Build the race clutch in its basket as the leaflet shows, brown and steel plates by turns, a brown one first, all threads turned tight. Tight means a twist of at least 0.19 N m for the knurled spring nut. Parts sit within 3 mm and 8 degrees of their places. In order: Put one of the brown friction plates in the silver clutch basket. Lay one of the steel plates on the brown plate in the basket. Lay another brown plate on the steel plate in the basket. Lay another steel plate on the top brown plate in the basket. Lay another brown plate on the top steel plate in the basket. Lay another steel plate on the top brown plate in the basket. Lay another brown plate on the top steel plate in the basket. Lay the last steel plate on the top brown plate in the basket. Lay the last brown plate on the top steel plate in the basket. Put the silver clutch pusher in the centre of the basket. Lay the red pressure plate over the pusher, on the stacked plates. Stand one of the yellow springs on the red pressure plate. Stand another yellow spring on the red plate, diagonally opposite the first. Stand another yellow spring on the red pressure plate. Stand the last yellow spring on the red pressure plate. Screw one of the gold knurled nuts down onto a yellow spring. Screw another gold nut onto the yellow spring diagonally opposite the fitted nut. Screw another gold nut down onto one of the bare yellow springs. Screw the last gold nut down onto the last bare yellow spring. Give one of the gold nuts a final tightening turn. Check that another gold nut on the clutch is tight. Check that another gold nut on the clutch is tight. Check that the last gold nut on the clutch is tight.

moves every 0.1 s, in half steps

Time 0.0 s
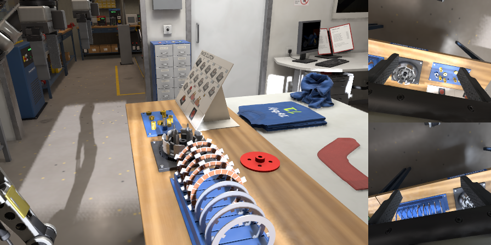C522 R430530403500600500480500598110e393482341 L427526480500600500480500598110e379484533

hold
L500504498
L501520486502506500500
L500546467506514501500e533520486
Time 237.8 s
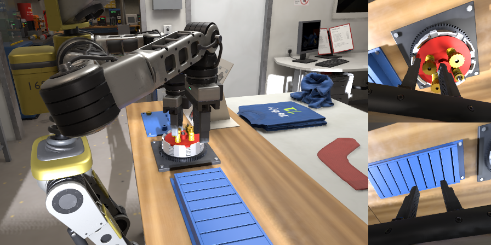C522 R510568400501600500479500598040e466528344 L495593462500600500522500598034e474531531

L500500500500388500500
L500500500500390500500
L500500500500390500500
L500500500500388500500
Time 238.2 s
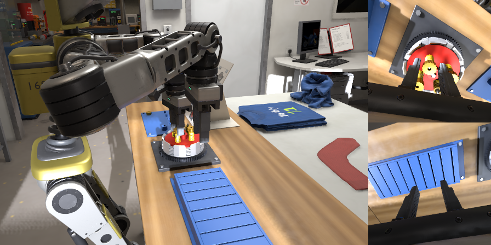C522 R510568400501600500479500598040e466528344 L495593462500600500442500582034e474530531

L502500500498388500500
L502500500498390500500
L500500500500390500500
L500500500500388500500
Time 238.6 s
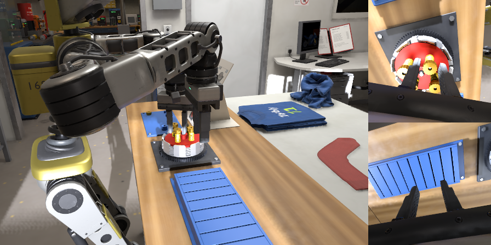C522 R510568400501600500479500598040e466528344 L495593462500600500401500512034e474530531

L500500500500388500500
L500500500500388500500
L500498500500390500500
L500498500498390500500
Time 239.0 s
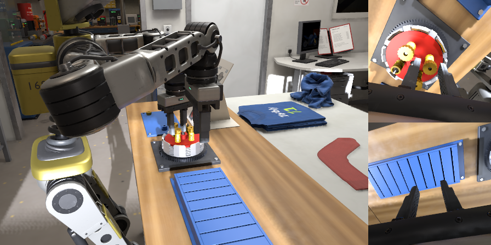C522 R510568400501600500479500598040e466528344 L495593462500600500424500435034e474529531

L500500500498388500500
L498500500500388500500
L498500500500390500500
L500500500500404500466
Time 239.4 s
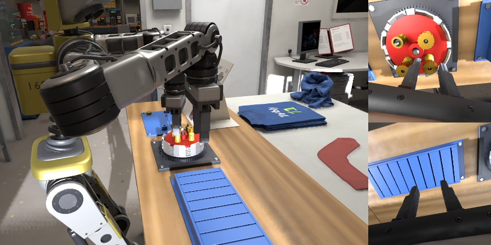C522 R510568400501600501479500598040e466528344 L495593462501600500497500400029e474529531

L500500500500480500500
L500500500500564500500
L500500500500604500500
L500500500500612500500
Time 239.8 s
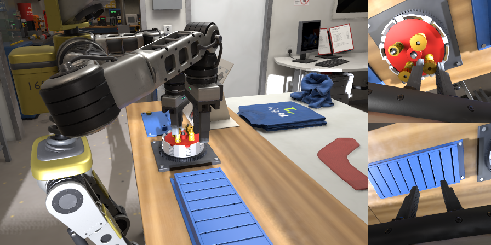C522 R510568400501600500479500598040e466528344 L495593462500600499454500411024e474529531

L500500500502612500500
L500500500502612500500
L500500500500612500500
L500500500500610500500
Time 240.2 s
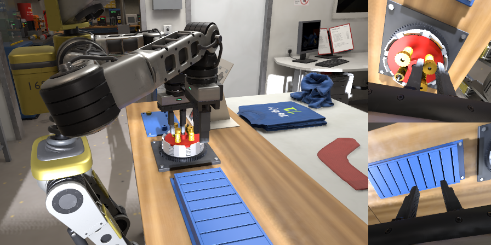C522 R510568400501600500479500598040e466528344 L495593462500600500403500475024e474530531

L500500500500610500500
L500500500500612498500
L500500500500612498500
L500500500500612498500
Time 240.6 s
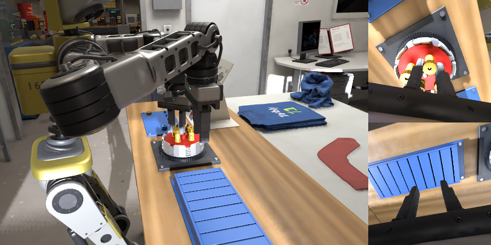C522 R510568400501600500479500598040e466528344 L495593462500600499417500555024e474530531

L500500500500612498500
L500500500500610498500
L500500500500610498500
L500500500500612500500
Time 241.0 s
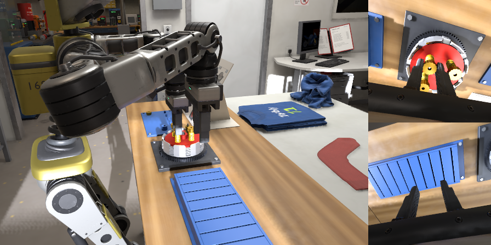C522 R510568400501600500479500598040e466528344 L495593462500600499484501599024e474530532

L500500500502614500500
L500500500502614500500
L500500500500614500500
L500500500500606500500
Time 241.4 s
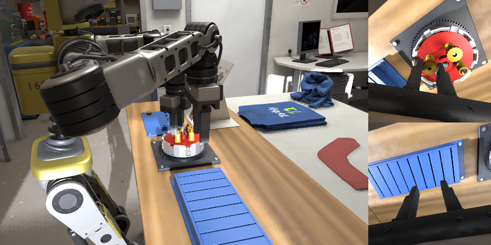C522 R510568400501600500479500598040e466528344 L495593462500600500562500578024e474531531

L500500500500566500500
L500500500500524500500
hold
hold
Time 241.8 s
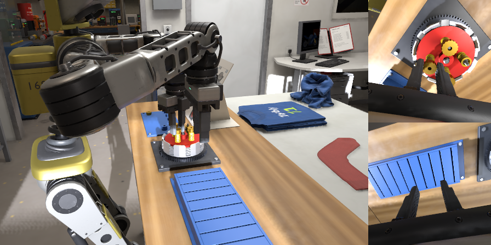C522 R510568400501600500479500598040e466528344 L495593462500600500576500565023e474531531

L500500502500502500511
hold
hold
L500490500
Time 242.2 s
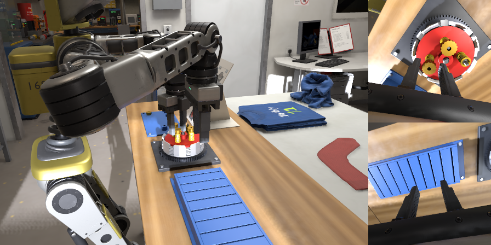C522 R510568400501600500479500598040e466528344 L495593462500600500577500564034e474531531

L500478500
L498466511500496500500
L495460525500490500500
L491468549500482500500
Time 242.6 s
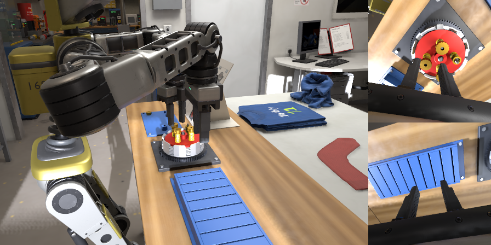C522 R510568400501600501479500598040e466528344 L494585466500600500573500568034e474527534

L488482572500474500500
L485494589500470500500
L483500597500466500500
L477506598500464500500
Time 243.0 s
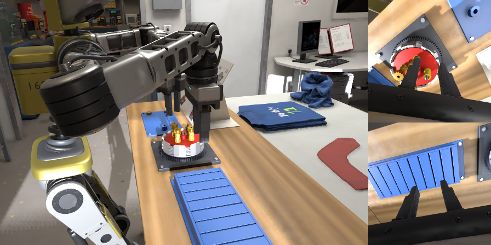C522 R510568400501600501479500598040e466528344 L491584486501600499555500584034e467526552

L473512597500464502500
L466516595500464502500
L464520593500464502500
L461522591500466500500
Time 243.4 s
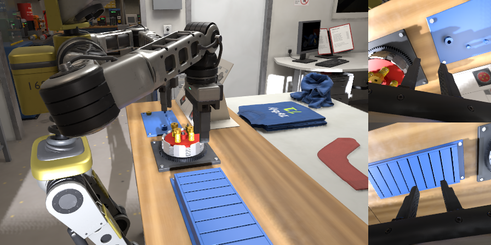C522 R510568400501600501479500598040e466528344 L483588507500600499530501595034e454528570

L459522590500466500500
L461520589500464502500
L461520591502464502500
L461520591502464502500e407504547
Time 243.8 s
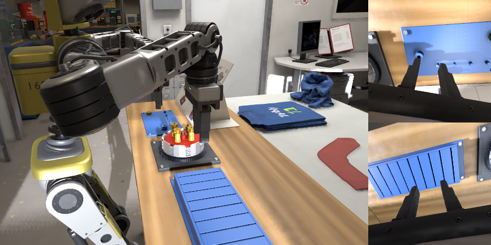C522 R510568400501600501479500598040e466528344 L474592527500600499503501600034e435530584

L459520592500464500500e402502538
L461520591500464500500
L461522591500466500500
L461522591500466502500
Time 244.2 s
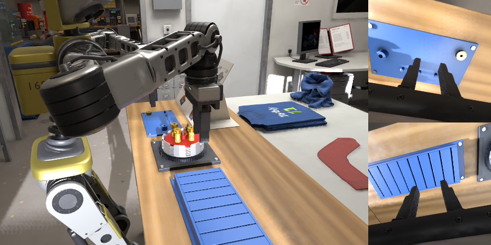C522 R510568400501600501479500598040e466528344 L466597547500600499477501597034e413532592

L462522587500464502500
L468528574502466500500
L477534556502470500500
L486532531500478500500
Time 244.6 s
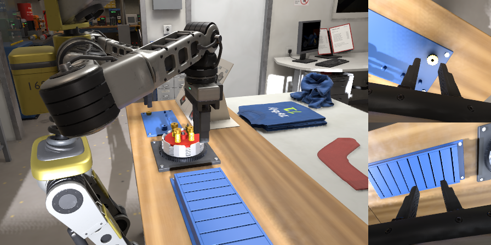C522 R510568400501600501479500598040e466528344 L459603561500600499454501589034e396534592

L495524513500486500500
L498514502
hold
hold
hold
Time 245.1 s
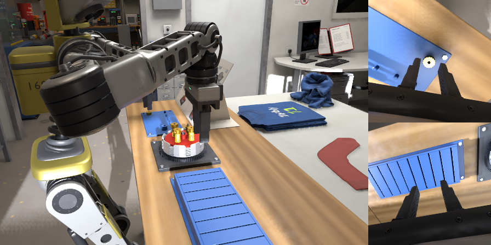C522 R510568400501600500479500598040e466528344 L459606562500600499450501587034e395535592

L502506502500498500500
L504516501
L504528501500500502500
L504532501
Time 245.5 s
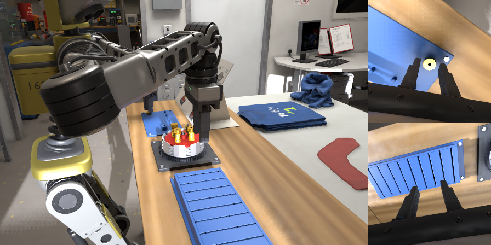C522 R510568400501600500479500598040e466528344 L460610562500600500450500587034e397536592

L502526502
L500516500
hold
hold
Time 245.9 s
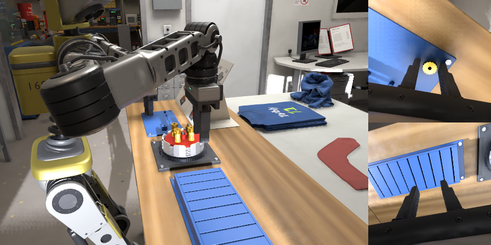C522 R510568400501600500479500598040e466528344 L460613562500600500450500587034e398537592

L500500500502500500466
hold
hold
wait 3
L500498500
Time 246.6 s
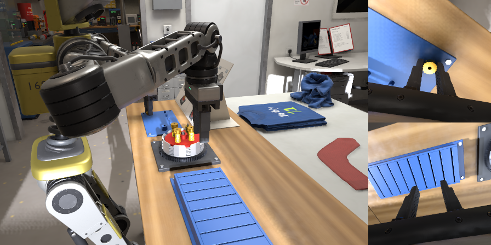C522 R510568400501600500479500598040e466528344 L460613562500600500450499587024e398537592

L500488500
L502474498
L505458493500498500500
L509446482500492500500e509478502
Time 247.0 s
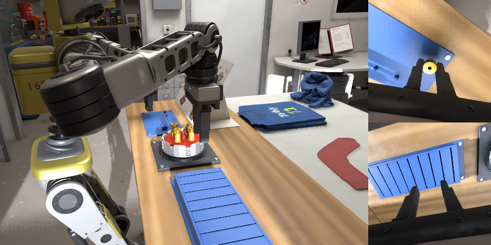C522 R510568400501600500479500598040e466528344 L461606561500600500449500586024e398535592

L520448459498484500500e533480502
L532458438500476500500
L540470423500470500500
L544474416500466500500
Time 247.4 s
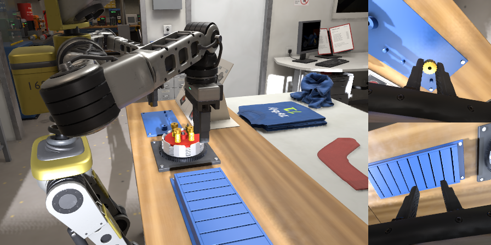C522 R510568400501600500479500598040e466528344 L468598547500600500433500574024e410532592

L545476411498464500500
L547476411500462500500
L547478409500462500500e604488459
L547478409500464498500
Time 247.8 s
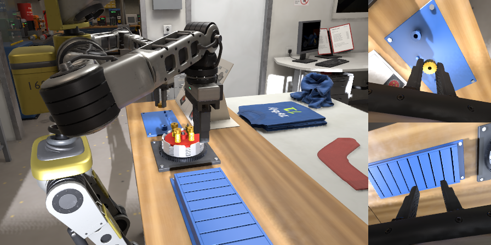C522 R510568400501600500479500598040e466527344 L478593527499600501415499553024e432531585

L547476411498464498500
L545476411498464498500
L545478411500464500500
L545480411500464500500
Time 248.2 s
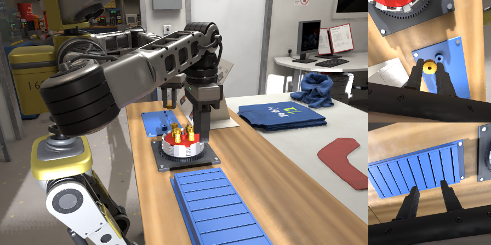C522 R510568400501600500479500598040e466527344 L488587508499600500404499529024e452529573

L544486416500464500500
L541494420500464498500
L540500423500464498500
L540504423500464498500e543494428
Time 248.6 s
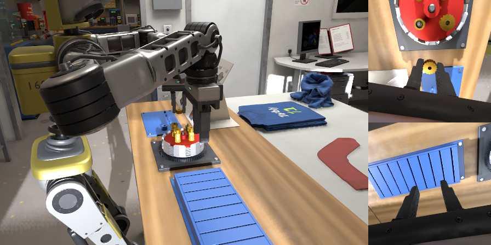C522 R510568400501600500479500598040e466527344 L497586490499600500400499501024e465528557

L536506427500466500500
L534506436500470498500
L525504452498476498500
L514502471498484498500
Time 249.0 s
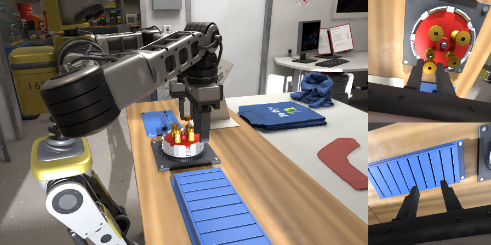C522 R510568400501600500479500598040e466528344 L504587478500600500402500481024e471528543

L507500486
hold
hold
hold
L498506500
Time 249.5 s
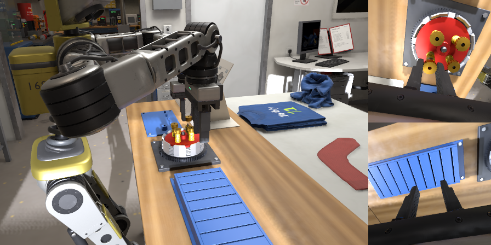C522 R510568400501600500479500598040e466528344 L504588477500600500402500479024e472528541

L498512500
L498516500
L496520501
L496518501
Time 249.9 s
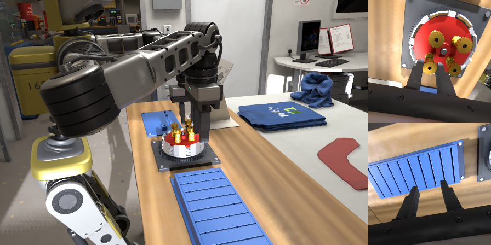C522 R510568400501600501479500598040e466528344 L503591477500600500402500479024e472530541

L500512500502508500500
L500506500502546502500
L500506500500588502500
L500506500500608500500
